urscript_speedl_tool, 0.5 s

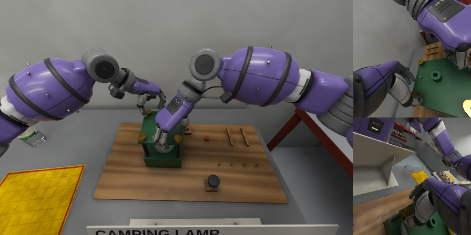R -10 350 237, -1 100 0, -82 0 -57, 46, tips 11 14 124, 24 75 126, 6 75 125, -10 40 66. L -87 350 364, 0 100 0, -82 0 -57, 43, tips 21 -17 125, 24 -75 125, 7 -76 126, -10 -40 66. Base. Head 0 47. Camera 1287, 0 73 68, 100 0 0

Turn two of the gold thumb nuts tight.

speedl(in_tool([0.026, 0.037, -0.001, 0.00, 0.00, 0.00]), a=5) # right
rq_move(140) # right
set_thumb([0.003, 0.008, 0.000]) # right
set_index([0.000, 0.000, 0.000]) # right
set_middle([0.000, 0.000, 0.000]) # right
set_ring([0.000, 0.000, 0.000]) # right
speedl(in_tool([-0.027, -0.038, 0.000, 0.00, 0.00, 0.00]), a=5) # left
rq_move(138) # left
set_thumb([-0.008, -0.003, -0.001]) # left
set_index([0.000, 0.000, 0.000]) # left
set_middle([0.000, 0.000, 0.000]) # left
set_ring([0.000, 0.000, 0.000]) # left
set_base([0.000, 0.000, 0.000])
set_head([0.00, 0.00])
